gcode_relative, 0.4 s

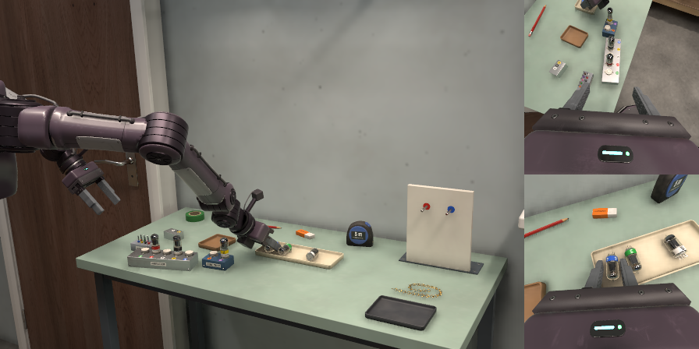R 621 -491 861, 72 -19 -67, -26 -97 0, 30. L 378 -128 1005, 18 -62 -77, -96 -28 0, 80. Camera -727 -1313 1489, 82 51 -26, 52 -85 -5

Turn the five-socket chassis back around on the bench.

T1 G91 G1 X-1.0 Y0.0 Z1.8
